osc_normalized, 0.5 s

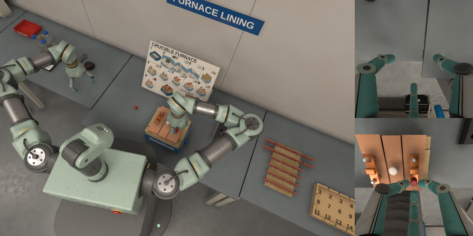R 351 -199 978, 0 0 -100, -70 -71 0, 21, tips 0 -19 147, 16 9 147, -15 9 147. L 524 357 941, 0 0 -100, 29 -96 0, 90, tips 0 54 147, 46 -27 147, -46 -27 147. Base. Camera -88 -235 1953, 45 4 -89, 19 -98 6

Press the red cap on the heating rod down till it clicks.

[0.000, 0.000, 0.000, 0.000, 0.000, 0.000, 1.00, 0.000, 0.056, -0.002, -0.046, -0.027, -0.002, 0.051, -0.026, -0.002, 0.000, 0.000, 0.000, 0.000, 0.000, 0.000, -0.27, 0.000, 0.000, 0.000, 0.000, 0.000, 0.000, 0.000, 0.000, 0.000, 0.000, 0.000, 0.000]
